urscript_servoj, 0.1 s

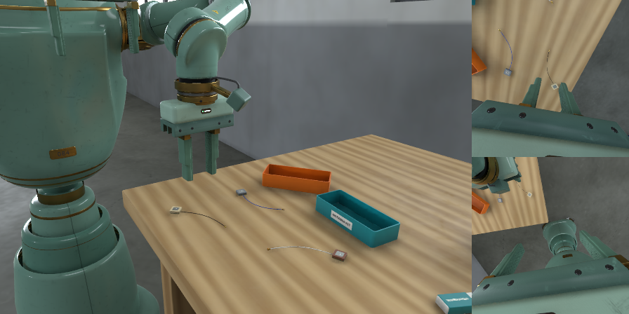R joints 129 4 -91 87 -98 114 -134, 410 47 289, 0 0 -100, 0 -100 0, 110. L joints 112 24 -113 79 132 -91 80, 568 144 94, -1 0 -100, 4 -100 0, 36. Torso joints 287. Camera 1052 -128 323, -76 55 -35, 58 81 1
servoj([2.2458, 0.0721, -1.5800, 1.5243, -1.7161, 1.9838, -2.3329]) # right
rq_move(0) # right
servoj([1.9513, 0.4182, -1.9651, 1.3772, 2.3065, -1.5802, 1.3880]) # left
rq_move(171) # left
set_torso([0.287])

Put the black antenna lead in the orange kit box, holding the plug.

servoj([2.2450, 0.0738, -1.5796, 1.5257, -1.7158, 1.9831, -2.3325]) # right
servoj([1.9341, 0.4171, -1.9634, 1.3627, 2.2822, -1.5631, 1.3733]) # left
